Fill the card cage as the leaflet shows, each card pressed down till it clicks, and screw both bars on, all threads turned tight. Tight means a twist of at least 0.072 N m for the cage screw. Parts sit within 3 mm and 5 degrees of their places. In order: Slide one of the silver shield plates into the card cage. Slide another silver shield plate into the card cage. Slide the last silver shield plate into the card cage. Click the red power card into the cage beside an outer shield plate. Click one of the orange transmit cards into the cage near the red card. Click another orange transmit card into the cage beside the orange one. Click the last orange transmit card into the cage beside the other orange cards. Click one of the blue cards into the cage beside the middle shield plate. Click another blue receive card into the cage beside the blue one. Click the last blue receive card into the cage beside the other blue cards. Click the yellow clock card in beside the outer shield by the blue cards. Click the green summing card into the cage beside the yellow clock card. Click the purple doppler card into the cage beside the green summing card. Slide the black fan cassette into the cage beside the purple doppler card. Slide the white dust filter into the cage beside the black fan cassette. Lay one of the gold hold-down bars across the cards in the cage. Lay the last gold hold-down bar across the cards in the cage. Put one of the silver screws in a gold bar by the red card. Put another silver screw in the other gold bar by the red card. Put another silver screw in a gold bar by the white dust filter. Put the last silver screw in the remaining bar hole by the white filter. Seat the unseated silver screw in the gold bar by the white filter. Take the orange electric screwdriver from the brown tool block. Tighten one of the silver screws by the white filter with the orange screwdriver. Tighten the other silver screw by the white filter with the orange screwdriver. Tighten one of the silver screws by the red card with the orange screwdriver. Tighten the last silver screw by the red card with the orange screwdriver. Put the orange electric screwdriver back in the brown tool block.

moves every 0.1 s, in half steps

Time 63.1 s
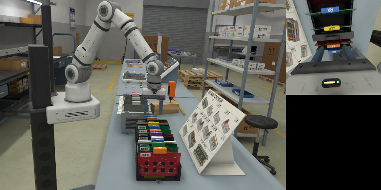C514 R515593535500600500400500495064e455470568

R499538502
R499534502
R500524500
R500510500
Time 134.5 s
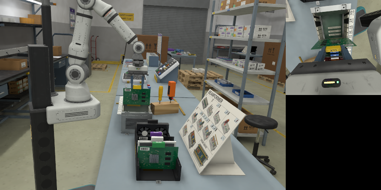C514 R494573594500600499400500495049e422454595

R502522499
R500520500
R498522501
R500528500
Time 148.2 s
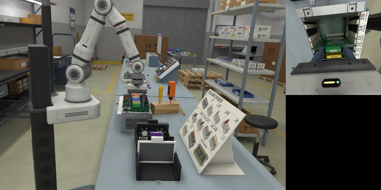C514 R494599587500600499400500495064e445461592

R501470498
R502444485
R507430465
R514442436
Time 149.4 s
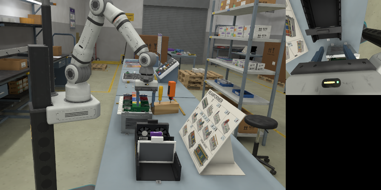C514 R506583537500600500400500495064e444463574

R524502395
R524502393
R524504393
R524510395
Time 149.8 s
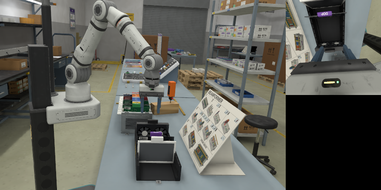C514 R511583513500600500400500495064e450470562

R525516396
R522524403
R519530414
R515526440
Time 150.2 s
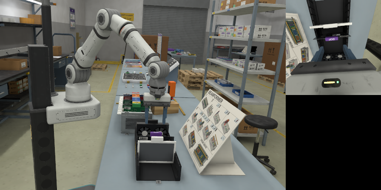C514 R515589493499600501400499495064e457480549

R510518466
R505508486
R500502494
R499502498
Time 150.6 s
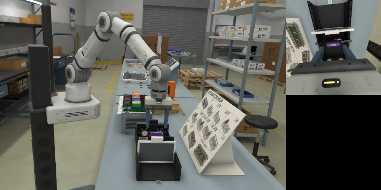C514 R516591490500600500400500495064e459483546

hold
hold
hold
R500508500
R500520500
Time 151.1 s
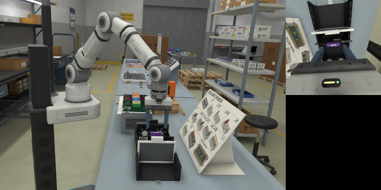C514 R516591490500600500400500495064e459484545

R500532500
R500538500
R500534500
R500524500
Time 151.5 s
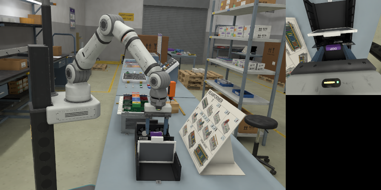C514 R516599490500600500400500495064e461487543

R500512500
hold
hold
R500500500500500500460
R500500500500500500460
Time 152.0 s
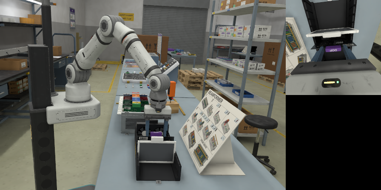C514 R516601490500600500400500495064e461488543

R500500500500500500460
R500498500500500500460
R500498500500500500460
R500498500500500500490
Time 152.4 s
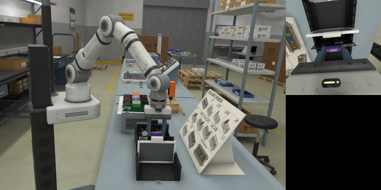C514 R516601490500600500400500495049e461488543

R500496500500500500490
R500484500500500500490
R500468500
R500446500
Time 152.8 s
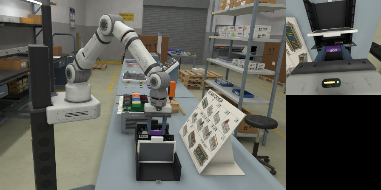C514 R516597490500600500400500495049e460486544

R500428500
R500410500
R501400502
R498396509
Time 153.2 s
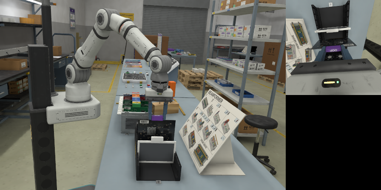C514 R516579490500600500400500495049e455479549

R495400522
R489422552
R480450584
R474474600
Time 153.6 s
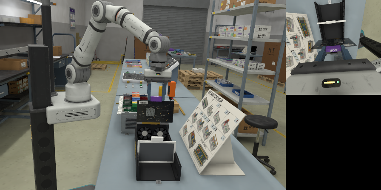C514 R514562501500600500400500495049e448470559

R474490606
R474498606
R474500606
R474500608
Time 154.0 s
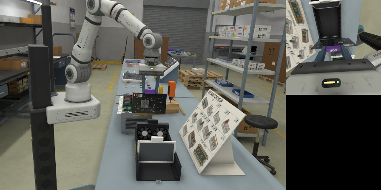C514 R508560524500600499400500495049e439461573

R474500606
R474500606
R474498606
R474498608
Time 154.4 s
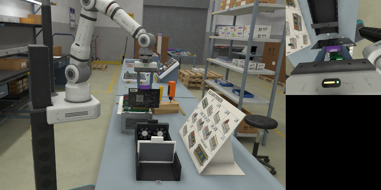C514 R503561545500600499400500495049e429456584

R476500605
R476500605
R475504604
R477522593
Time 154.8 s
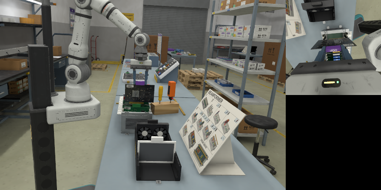C514 R497561571500600499400500495049e420454592

R482540575
R491542544
R498534517
R501518502
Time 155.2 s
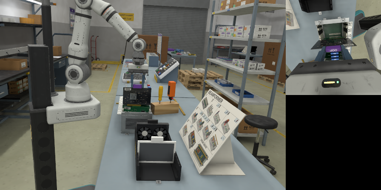C514 R494569582500600500400500495049e421454593

R500506500
R500500500
hold
hold
R500510500
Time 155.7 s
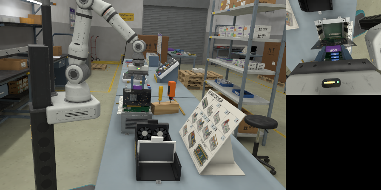C514 R495570582500600500400500495049e421454593

R498522501
R500526500498500499500
R500522500
R498520501
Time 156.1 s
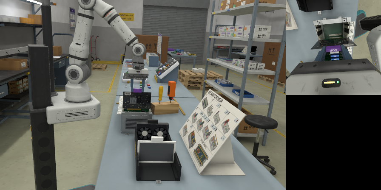C514 R494575582500600499400500495049e425455593

R500522500
R500530500
R500538500
R500550500
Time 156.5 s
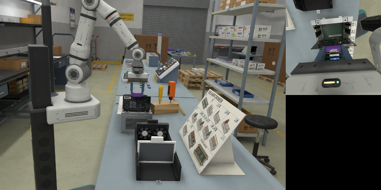C514 R494582582500600499400500495049e430456592

R500558500
R499558498
R499550498
R500536500
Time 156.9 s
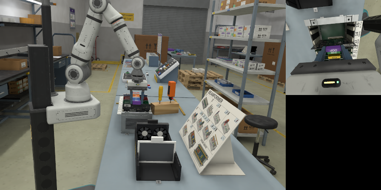C514 R494593582500600499400500495049e441459590

R500526500
R500520500
R500518500
R500520500
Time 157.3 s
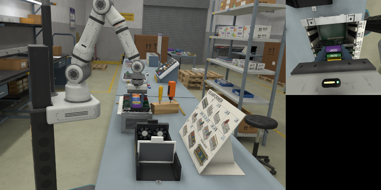C514 R494598582501600499400501495049e444461590

R500520500
R500516500
hold
hold
R500508500
